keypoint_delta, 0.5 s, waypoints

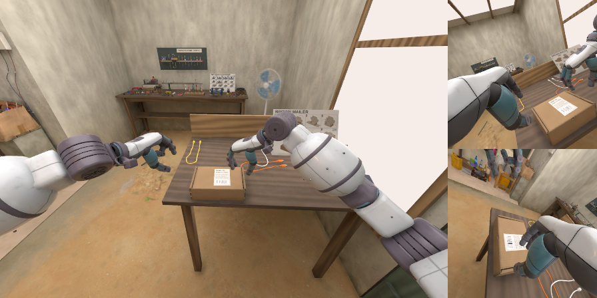R 72 423 536, -1 100 6, -83 -4 55, 49, tips 21 24 154, 30 93 155, 6 93 155. L -199 341 484, 35 86 38, -15 46 -88, 30, tips 21 -23 153, 22 -93 155, 9 -54 93. Base. Head 0 31. Camera 1414, 0 52 85, 100 0 0

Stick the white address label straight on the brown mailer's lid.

R617460470470506509484485536t500499500i500500500m500500500 L427480519445516479479523481t500500500i500500500m500500499 B500500500
